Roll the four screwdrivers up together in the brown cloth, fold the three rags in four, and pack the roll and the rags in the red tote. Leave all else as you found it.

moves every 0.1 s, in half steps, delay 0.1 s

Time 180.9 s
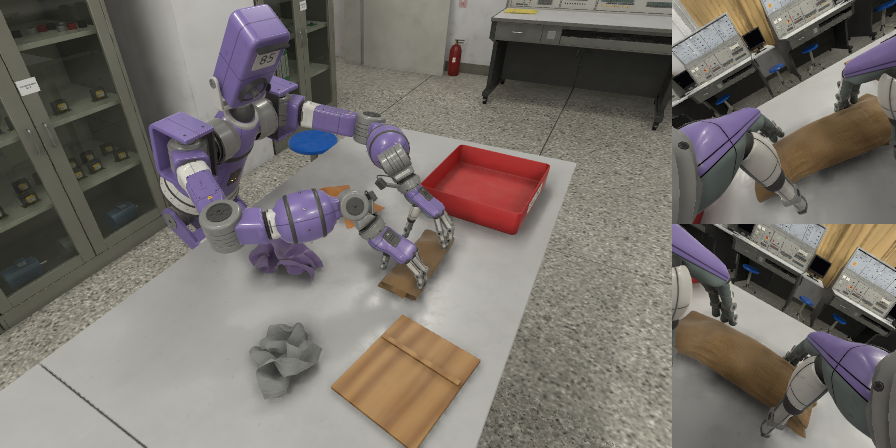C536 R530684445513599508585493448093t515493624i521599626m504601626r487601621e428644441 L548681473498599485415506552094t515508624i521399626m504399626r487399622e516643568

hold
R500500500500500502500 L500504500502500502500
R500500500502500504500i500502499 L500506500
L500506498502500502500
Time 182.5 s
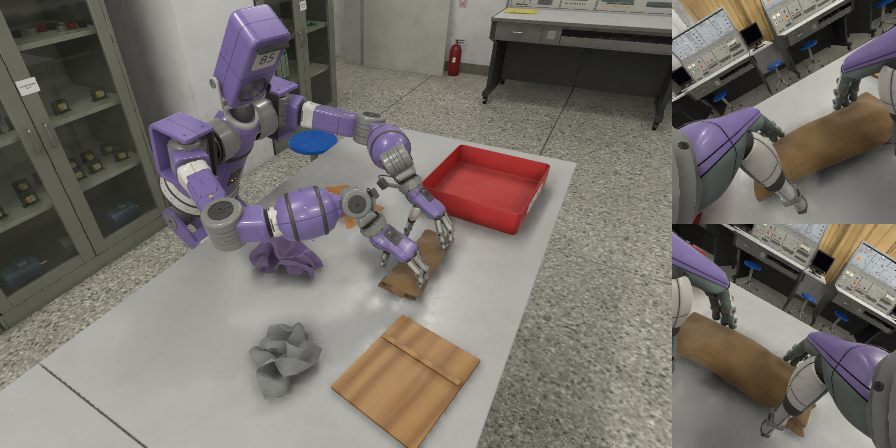C536 R530682445510599510585496448094t515493624i521601626m504601626r487602621e429642441 L548681473496599486415504552094t515508624i521399626m504399626r487399622e516643567

R500470500e502478498 L500474500e502480500
R500462500 L500466500
R498458500 L498460502
R498456502 L496458502
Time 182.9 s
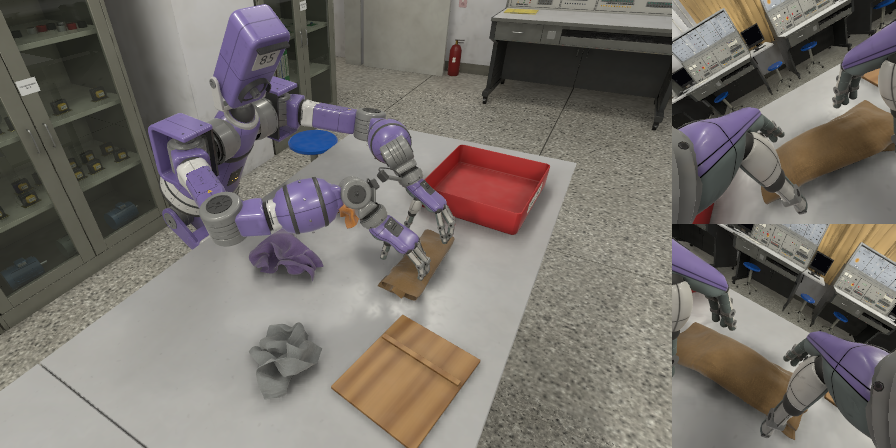C536 R530675445510599510585496448094t515493624i521601626m504601626r487602621e430639441 L548675473496599487415504552094t515508624i521399626m504399626r487399622e516640567

R496456502 L496458504
R496460504 L492462504
R494470504 L492468504
R496482502 L496482502
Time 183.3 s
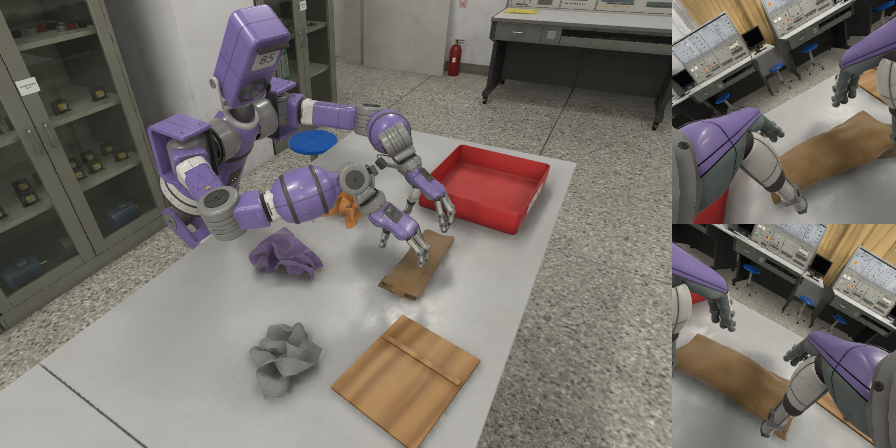C536 R529667446510599510585496448094t515493624i521601626m504601626r487602621e430635441 L546667474496599486415504552094t515508624i521399626m504399626r487399622e516636567

hold
hold
hold
B497501500
B489506500
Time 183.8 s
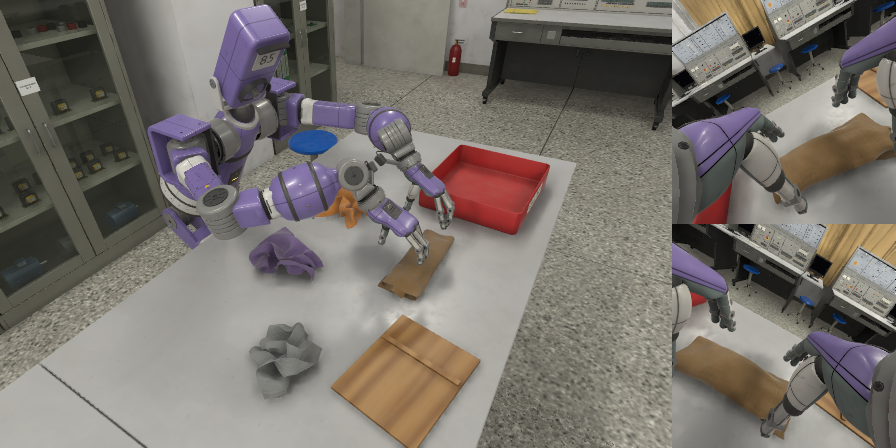C536 R529665446510599510585497448094t515493624i521601626m504601626r487602621e429634441 L546665474496599487415504552094t515508624i521399626m504399626r487399622e516635567

B478513501
B466519501
B456524502
B448529502
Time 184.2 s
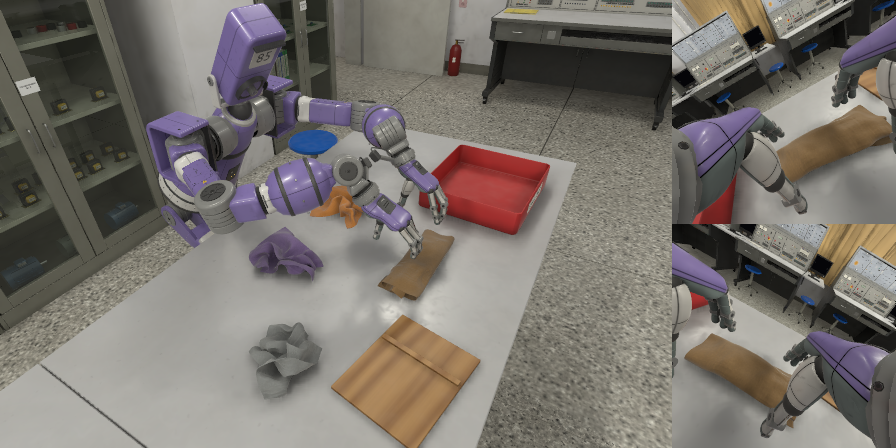C536 R524666456510599510585497448094t515493624i521601626m504601626r487602621e423634454 L541666484496599487415503552094t515508624i521399626m504399626r487399622e509635580

B445531502
B443532502
B443531502
B447529502
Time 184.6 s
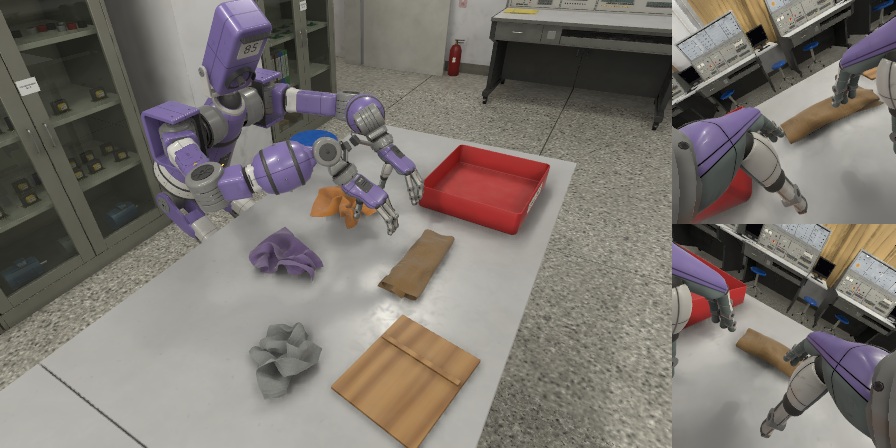C536 R511666480510599510586497449094t515493624i521601626m504601626r487602621e411634478 L528666508496599487414503551094t515508624i521399626m504399626r487399622e496635604

B455525501
B463520501
B474515501
B485508501
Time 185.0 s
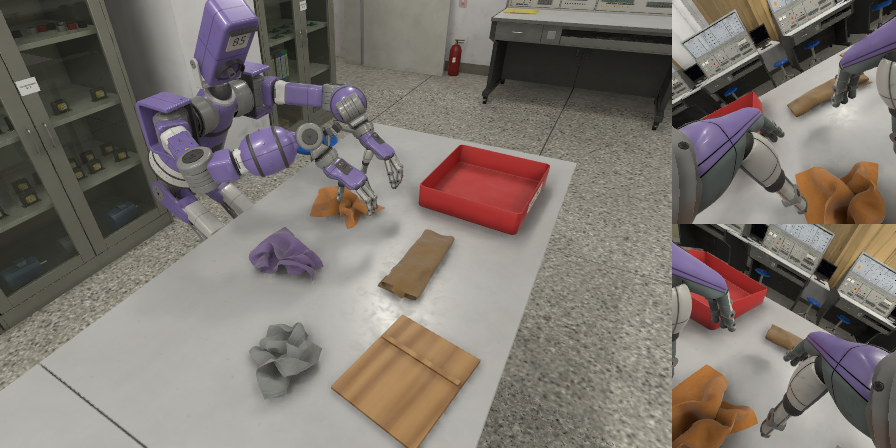C536 R501665499510599510586496449094t515493624i521601626m504601626r487602621e402634494 L518665527496599486414504551094t515508624i521399626m504399626r487399622e487635620

hold
hold
hold
hold
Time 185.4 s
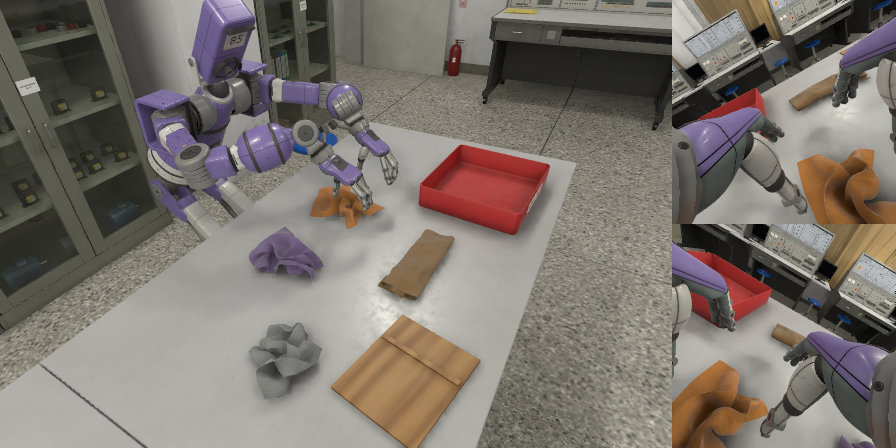C536 R500666500510599510586497449094t515493624i521601626m504601626r487602621e401634495 L517666529496599487414504551094t515508624i521399626m504399626r487399622e486635622

hold
hold
hold
R490500505500500502500t500502500i500498500m500498500r500496500 L502502498500500498500t500498500m500502500r500503500
R477502513502500504500t500508500i500492500m500492500r500491500 L506504496500500494500t500492500i500505500m500508500r500509500
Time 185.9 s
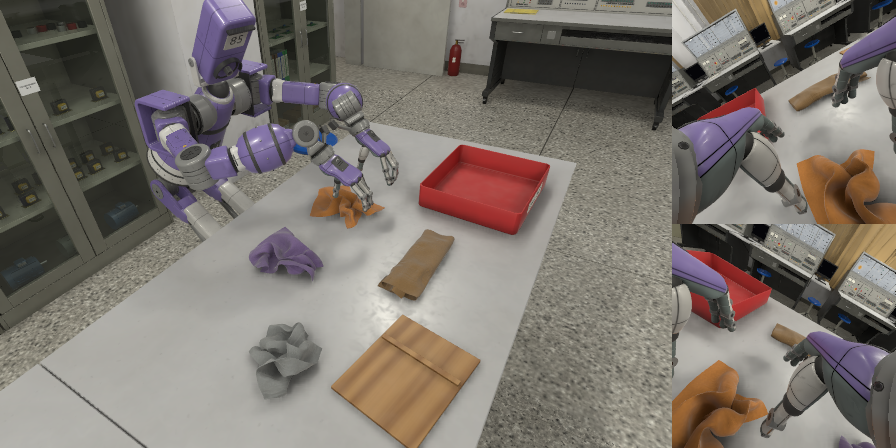C536 R500665501510599510586497449094t515493624i521601626m504601626r487602621e401634495 L517665529496599487414504551094t515508624i521399626m504399626r487399622e486635622

R463502520504500508500t500511500i500489500m500488500r500487500 L510508491501500490500t500489500i500509500m500511500r500512500
R453504526503500512500t500510500i500490500m500488500r500487500 L513510489501500488500t500489500i500510500m500511500r500512500
R446504529503500514500t500510500i500490500m500488500r500487500 L513510487499500488500t500490500i500509500m500512500r500512500
R444504531503500514500t500511500i500490500m500488500r500488500 L513510487499500486500t500489500i500509500m500512500r500512500
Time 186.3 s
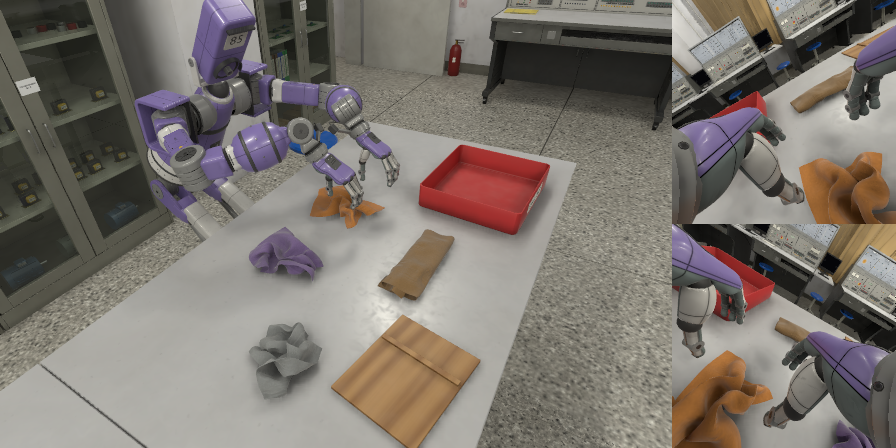C536 R492666505504599512586503449069t515504625i521589626m504588626r487587621e397634492 L520667527503599487414510551070t515495625i521409626m504411626r487413622e486636620

R444504529503500514500t500510500i500491500m500489500r500495500 L515512487501500486500t500489500i500509500m500512500r500506500
R442504531503500514500t500509500i500491500m500495500r500495500e477488489 L515512487501500486500t500491500i500509500m500505500r500505500
R442504531503500514500t500502500i500495500m500497500 L517512487499498486500t500498500i500509500m500504500r500503500
R444504531505500514500t500503500 L515512487499498486500t500498500i500505500r500503500
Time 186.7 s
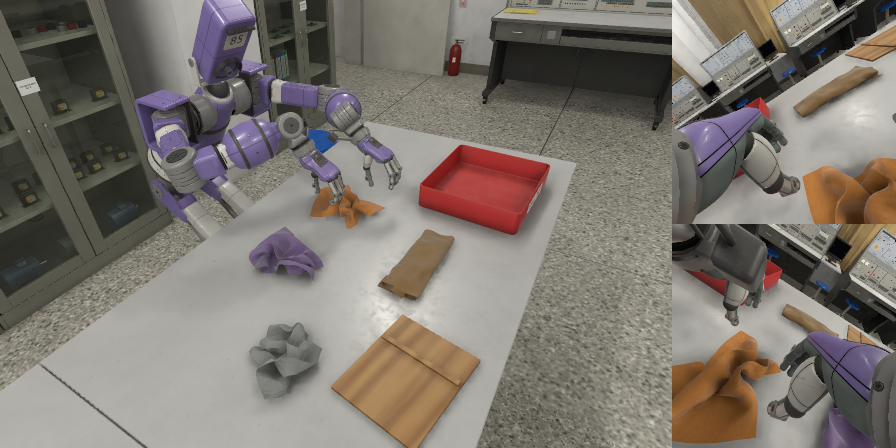C536 R480667512495599514585512449046t515516625i521577626m504577626r487577621e392633490 L523669525513598487416518551046t515483625i521421626m504423626r487422622e485637618

R450508532505500514500t500502499i500497499m500498499 L515514487499500486500t500498499i500502499m500503499
R456516530503500512500t500507499i500495499m500497499 L513518489501500488500t501491499i500504499m500503499
R471528529t500501500i500500499m499500500 L510526493t500499500i500501500m499500500
R485538525i500502500 L504530494m500499500
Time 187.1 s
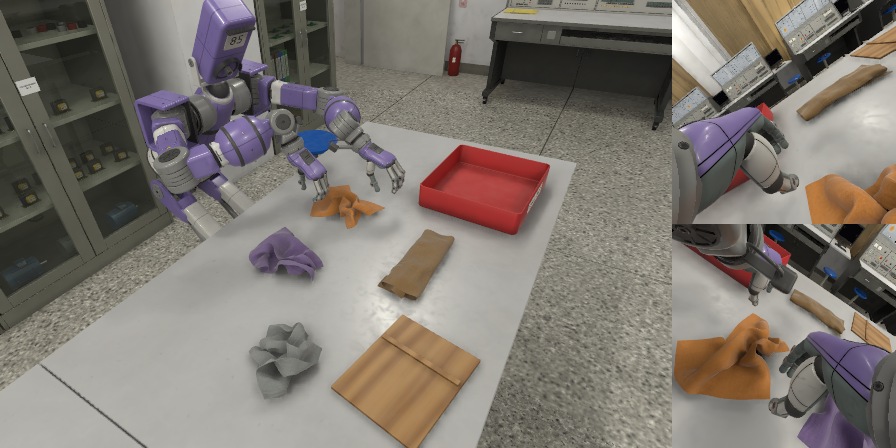C536 R469669518487598517584520449038t515520624i521572625m504574625r487576621e389634489 L526673522522597487417525550037t515479624i521426625m504426625r487424622e484640616

R493546526m500501500 L502536496
R495546526 L502534496
R495542522 L502530496e496512498
R495538518 L500528496e496510498
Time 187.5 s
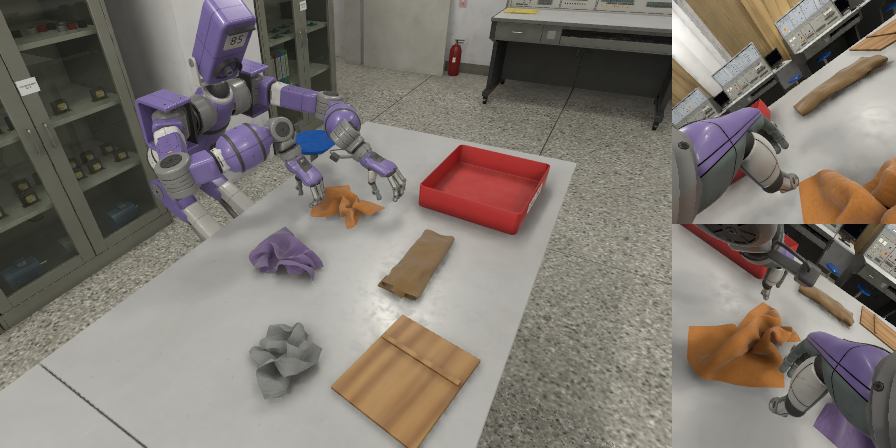C536 R468678524486598517584521449041t515519625i521575625m504575625r487576621e389639489 L527680521522597487417525550041t515481625i521425626m504425625r487424622e483643615

R498528510 L502524498e498506500
R500522504 L502522500
R500520500 L502518500
R500518500 L500516500
